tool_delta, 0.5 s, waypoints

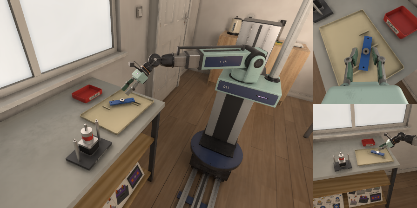R -129 519 884, -64 64 -43, -56 0 83, 40. Camera 604, 4 56 83, 100 -7 0

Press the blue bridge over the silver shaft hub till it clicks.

R477503544
